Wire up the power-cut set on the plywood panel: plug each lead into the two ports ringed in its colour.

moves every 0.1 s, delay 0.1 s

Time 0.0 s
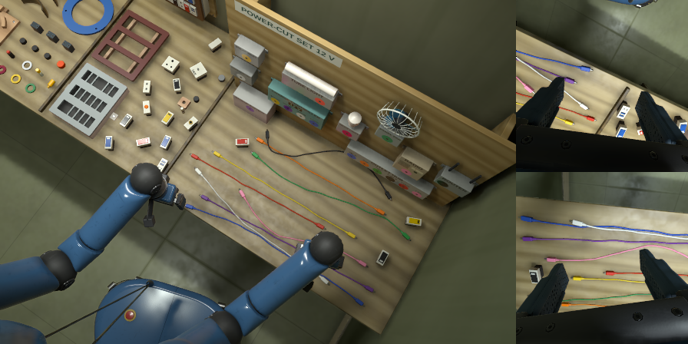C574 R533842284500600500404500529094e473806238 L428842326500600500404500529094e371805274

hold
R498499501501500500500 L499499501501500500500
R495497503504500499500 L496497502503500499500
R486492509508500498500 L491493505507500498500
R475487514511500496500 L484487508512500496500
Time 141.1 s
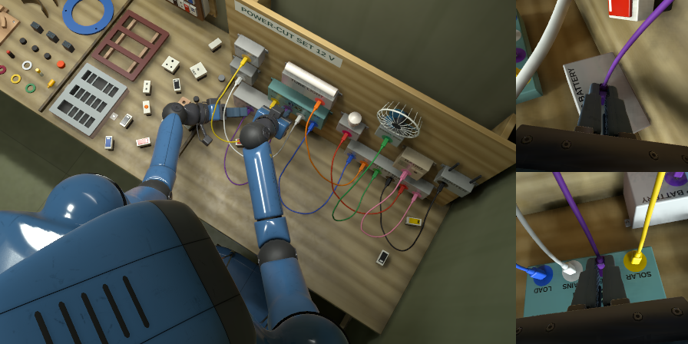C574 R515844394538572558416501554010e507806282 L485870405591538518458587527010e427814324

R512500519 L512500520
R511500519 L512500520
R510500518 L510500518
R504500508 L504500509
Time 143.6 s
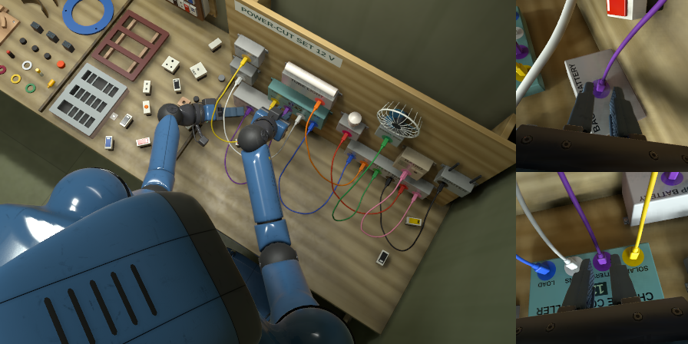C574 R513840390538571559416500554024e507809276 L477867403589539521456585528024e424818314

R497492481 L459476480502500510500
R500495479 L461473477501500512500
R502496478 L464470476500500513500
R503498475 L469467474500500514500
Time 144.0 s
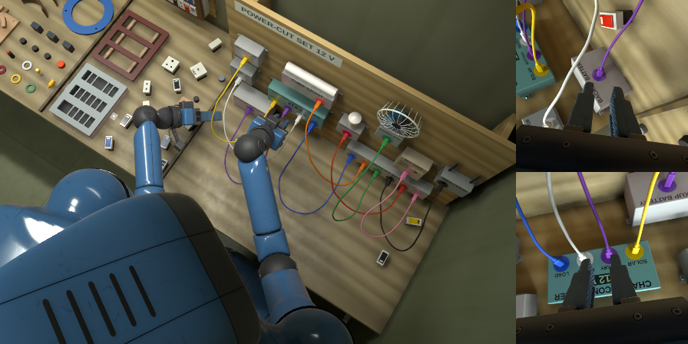C574 R512837381538571559416500554024e507813269 L459856394582553523443576530024e423820301

R503499472 L475464473500501516500
R504499469 L483462473499502517500
R506499467 L492460474500502518500
R507499465501500500500 L505461475501503518500
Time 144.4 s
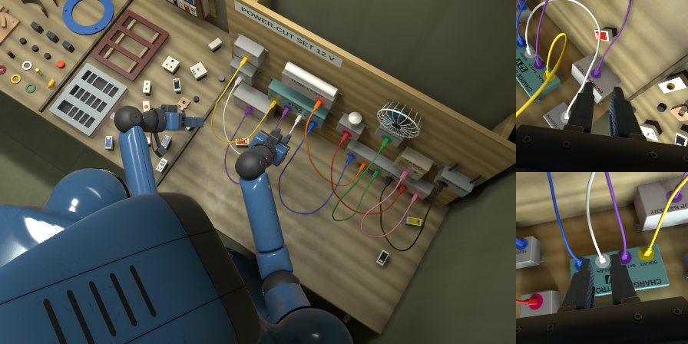C574 R513836368538571559416500554024e510817257 L450840383567571522426560531024e424820294

R508500463 L516463477502503518500
R509500460 L527467479505504517500
R509500459 L536472481508505515500
R509500458 L540481483511505512500
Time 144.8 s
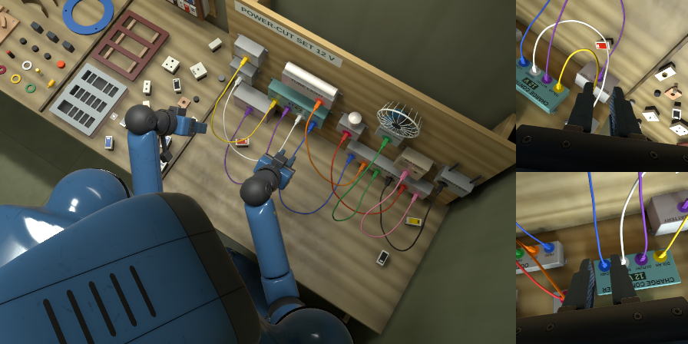C574 R516836351538570560416499554024e514820240 L458825373547585525415536537024e425820293

R509499458 L540490485513505510500
R509498458499500500500 L533501484515505507500
R509498459 L525511483517504505500
R509499459 L510522480517503502500
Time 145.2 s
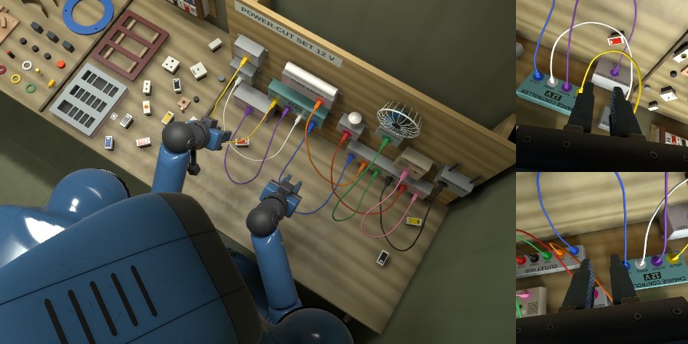C574 R520835332538571560416499554024e519819222 L473823366537584540414515549024e419820283

R509498458 L495531477516503501500
R507498461 L482536476513502500500
R506498466 L474537476510501499500
R506499472 L470535478507501499500
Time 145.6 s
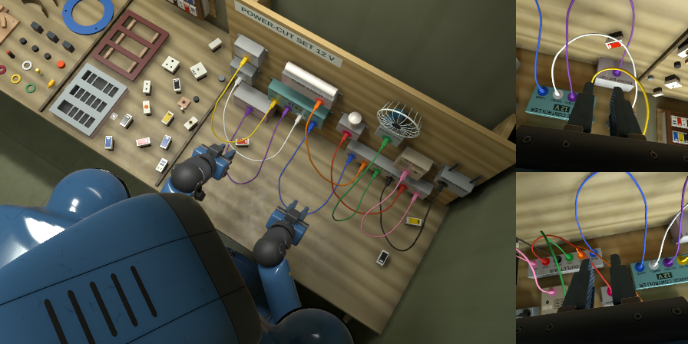C574 R523835317538571560416499554024e524816208 L472834358537575555415503553024e404814265

R506500476 L470531481504500500500
R505500483 L477524486
R503500490 L485516491
R502500495 L492508496
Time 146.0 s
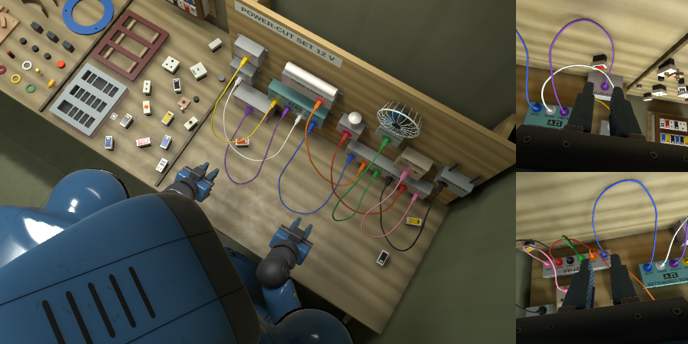C574 R526834305538571560416499554024e529811196 L459848349537571560416499554024e398802243

hold
hold
R499500500500499500500
hold
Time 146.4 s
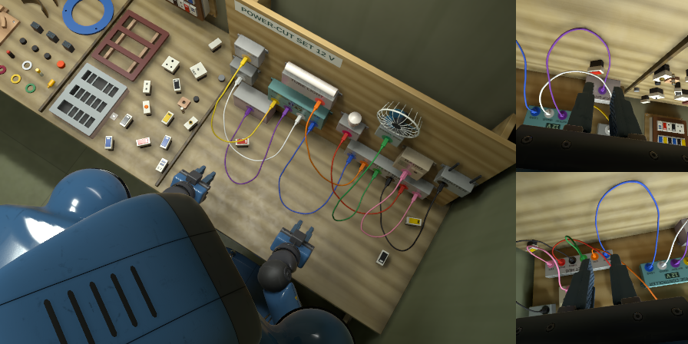C574 R526834305538571560416499554024e529810196 L458849348537571560415500553024e399801243

hold
hold
hold
hold
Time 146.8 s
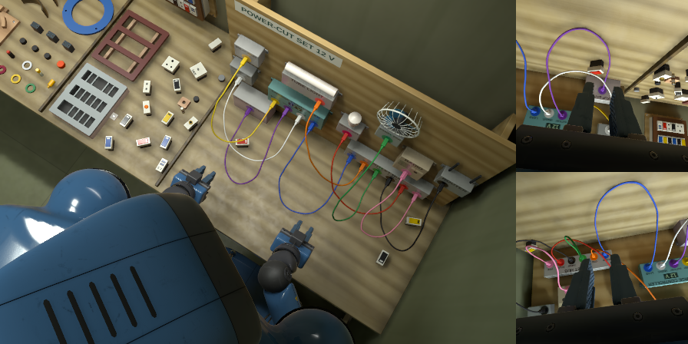C574 R526834304537571560415499553024e529810195 L458849348537571560415499553024e399801243

hold
hold
hold
hold
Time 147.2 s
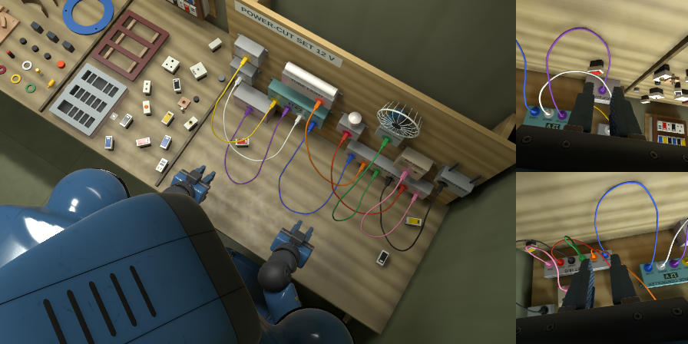C574 R526834305537571560415499553024e529810195 L458849348537571560415500553024e399801243

hold
hold
hold
hold
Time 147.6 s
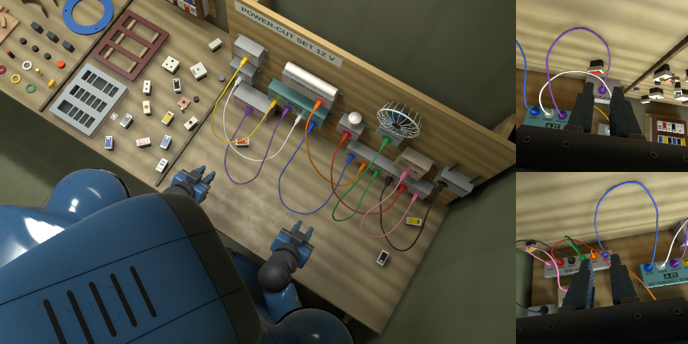C574 R526834304537571560415499553024e529810195 L458849348537571560415500553024e399801243

done
